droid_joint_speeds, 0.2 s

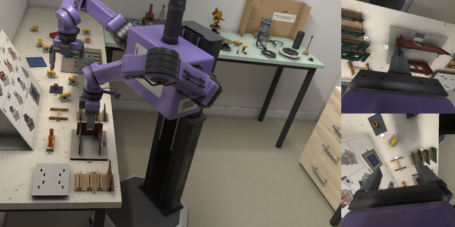R joints 144 70 54 135 -32 -109 42, 348 -237 181, 0 0 -100, -80 61 0, 94. L joints 124 10 59 116 -47 -67 79, 354 -10 58, 0 1 -100, 47 88 1, 3. Torso joints 675. Base. Camera 949 954 863, -61 -59 -53, -76 62 19

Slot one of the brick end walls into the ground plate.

[0.00, 0.01, 0.00, 0.00, 0.00, 0.00, 0.00, 0.00, 0.00, -0.01, 0.00, -0.01, 0.01, -0.01, 0.00, 0.84, 0.000, 0.000, 0.000, 0.00]
